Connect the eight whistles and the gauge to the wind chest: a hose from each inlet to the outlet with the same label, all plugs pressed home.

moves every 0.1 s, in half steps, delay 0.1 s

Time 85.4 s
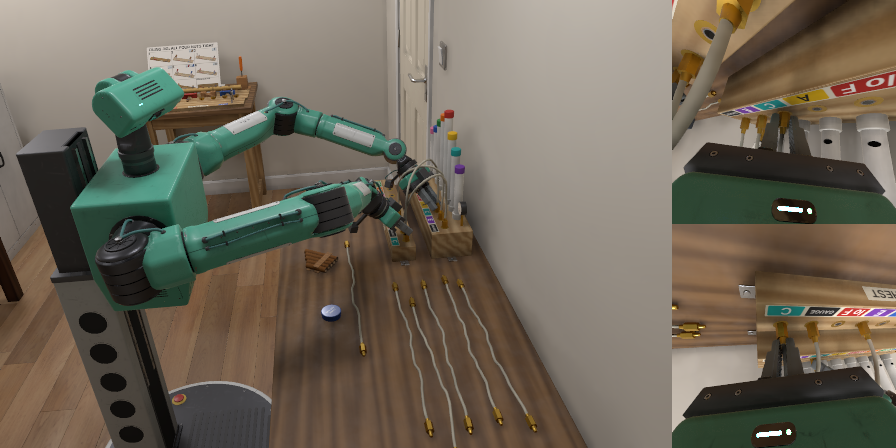C529 R546709609564572526462500592008e490637511 L569707636554569452567499574015e454641680

R496514498499500502500 L498506499499502502500
R496506498 L496502498499500502500
R496500498498500504518 L496498498500500500511
hold
hold
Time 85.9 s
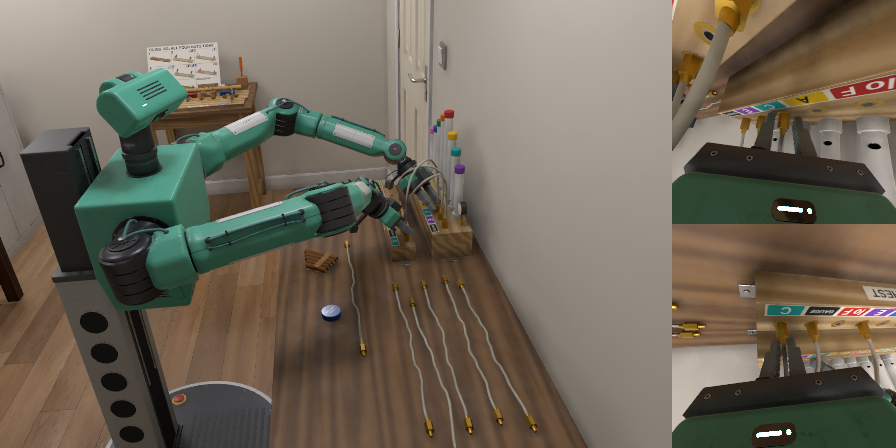C529 R546709609564572526462501592023e490636510 L569708636554569451567500574026e453641681

R497496496 L496494498
R496492495 L496492500
R486484493 L485476512504498502500
R476474490e500478491 L476460528507494504500
R464460483e499462484 L479462548513478500500
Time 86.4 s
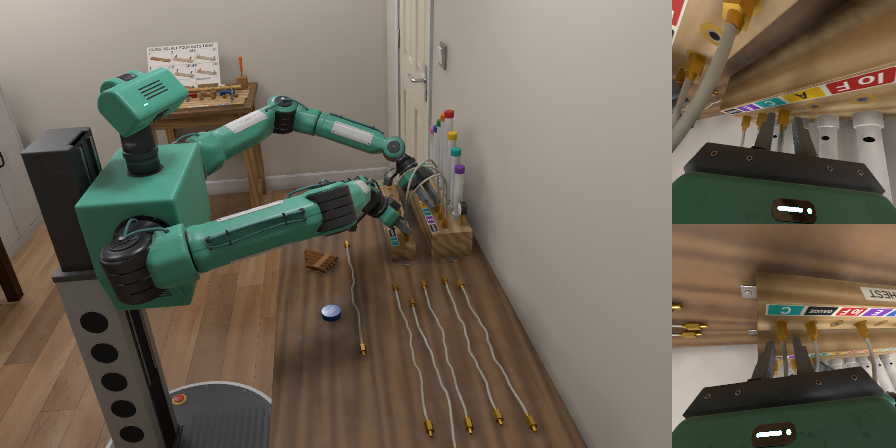C529 R545707609564573526462501592026e491635509 L568705638554570453567499574026e451639682

R458452478 L490478562520464497500e481446506
R455454474499498502500 L499488570523456494500e487450500
R457462470496496503500 L502490569524456493500e498450490
R457474457493494505500 L500490572524454493500e503452486
R454486442486490509500 L497488578527454492500e502474492
